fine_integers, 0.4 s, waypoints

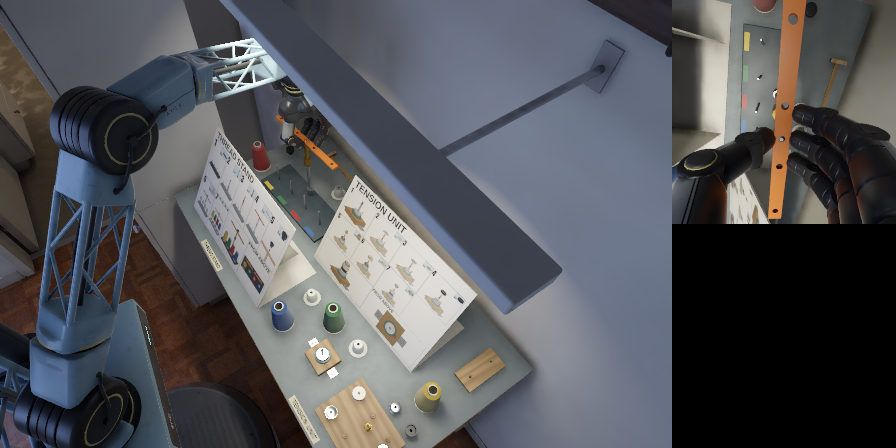R 717 460 1084, 6 2 -100, 96 27 6, 14, tips 0 -21 176, 30 16 178, 0 16 178, -30 14 178. Base. Camera 419 -375 1982, 23 51 -83, 90 -44 -2
71743,45955,108426,18689,24779,819,1385,0,-2144,17564,3034,1648,17790,0,1571,17783,-3034,1427,17806,0,0,0

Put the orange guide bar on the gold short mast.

71752,45964,107662,18652,24853,777,59,0,-1337,17288,3034,1220,17706,0,1261,17689,-3034,890,17612,-45,6,-2
